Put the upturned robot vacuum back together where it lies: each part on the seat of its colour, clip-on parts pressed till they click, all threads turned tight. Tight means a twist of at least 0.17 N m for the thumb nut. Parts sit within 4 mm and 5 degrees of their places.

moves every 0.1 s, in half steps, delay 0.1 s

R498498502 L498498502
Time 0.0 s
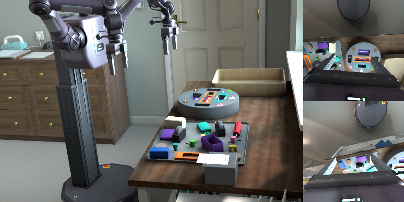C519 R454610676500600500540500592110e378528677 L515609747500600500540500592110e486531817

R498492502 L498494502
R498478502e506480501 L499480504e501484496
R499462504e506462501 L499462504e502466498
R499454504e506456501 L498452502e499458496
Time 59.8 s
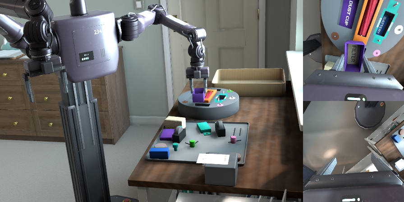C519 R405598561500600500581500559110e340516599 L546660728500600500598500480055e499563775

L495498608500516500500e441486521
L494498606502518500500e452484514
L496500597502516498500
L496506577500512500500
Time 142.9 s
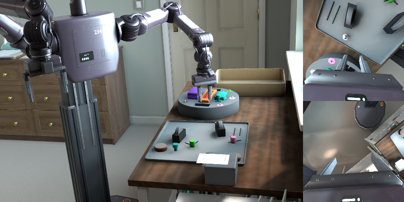C519 R405598561500600500581500559110e340516600 L549663699500600500403500478038e520561758

L448498419498462500500
L446498422498462500500
L446498422500462500500
L446500422500462500500
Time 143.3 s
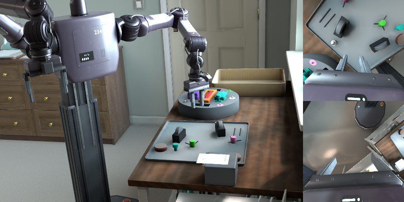C519 R405598561500600500581500559110e340516600 L538663681500600500413500451038e528568749

L448506421500464500500
L446514422500464500500e531542416
L446524420500462500500e527536408
L448532419500462500500e522528401
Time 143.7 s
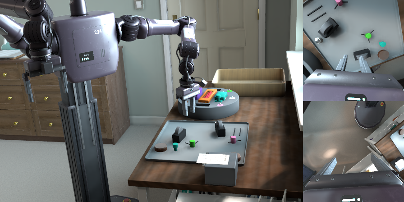C519 R405598561500600500581500559110e340516600 L527665663500600500430500429038e535578733

L446540422500464500500e516516396
L449546425500464500500e510508395
L455546432500466500500e502510403
L461542443498472500500
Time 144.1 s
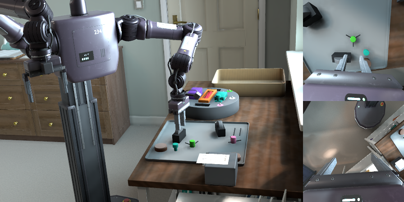C519 R405598561500600500581500559110e340516600 L515674645500600500453500412038e539582710

L473532461498482500500
L483522479498490500500
L492512491500494500500
L498506500500498500500
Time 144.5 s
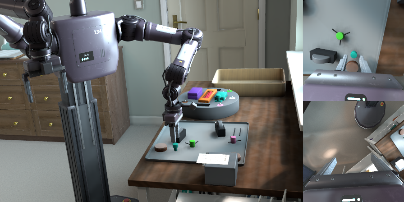C519 R404598561500600500581500559110e340516600 L509681635500600500467500406038e538586698

hold
hold
hold
hold
hold
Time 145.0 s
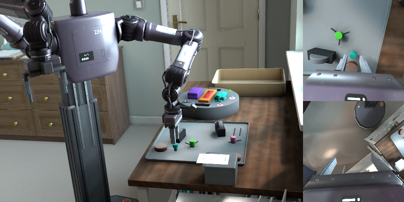C519 R405598561500600500581500559110e340516600 L509682635500600500468500405038e538587697

L500500502
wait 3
L501514504
L501528504
L500528502
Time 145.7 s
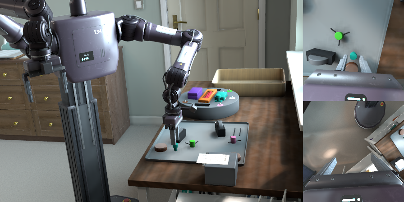C519 R404598561500600500581500559110e340516600 L509686635500600500468500405038e537588697

L500520502
L500510502
hold
hold
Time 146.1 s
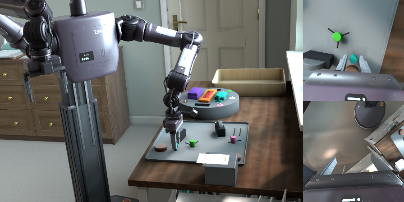C519 R404598561500600500581500559110e340516600 L510689635500600500468500405038e537589697

L498498502500500500462
hold
hold
L498500500
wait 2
L500498502
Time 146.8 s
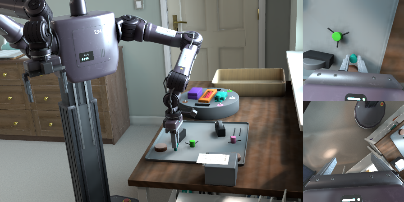C519 R405598561500600500581500559110e340516600 L509689635500600500468500405023e537590697

L500490502
L498478502
L498452502
L503426503e511458506
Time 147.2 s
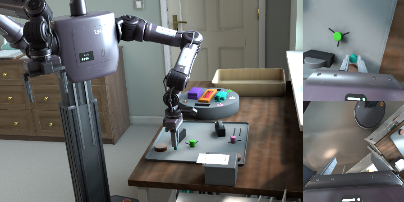C519 R405598561500600500581500559110e340516600 L509685635500600500467500405023e537587698

L507412515500494500500e517430511
L514410528500488500500e515420523
L527418549500480500500e511422549
L539430567502472500500e506442576
